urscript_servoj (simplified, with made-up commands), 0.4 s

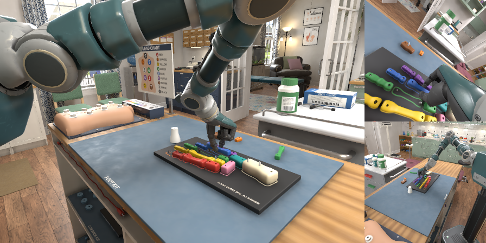R joints 21 110 -59 126 35 -51 109, 340 -493 56, 1 -1 -100, 60 -80 1, 2, tips 15 34 124, 16 57 125, 7 45 63, -10 42 56, -22 42 51. Torso joints 721. Base. Camera -339 -373 362, 95 0 -30, -1 -100 -4
servoj([0.3627, 1.9285, -1.0288, 2.1915, 0.6175, -0.8986, 1.9079])
rq_move(251)
set_thumb([0.015, 0.034, 0.124])
set_index([0.016, 0.057, 0.125])
set_middle([0.007, 0.045, 0.063])
set_ring([-0.010, 0.042, 0.056])
set_little([-0.022, 0.042, 0.051])
set_torso([0.721])
set_base([0.000, 0.000, 0.0000])

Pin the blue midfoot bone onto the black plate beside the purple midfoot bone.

servoj([0.3600, 1.9086, -1.0078, 2.1825, 0.6511, -0.9479, 1.9119])
rq_move(254)
set_thumb([0.016, 0.046, 0.121])
set_index([0.018, 0.045, 0.121])
set_middle([0.006, 0.045, 0.063])
set_ring([-0.011, 0.043, 0.056])
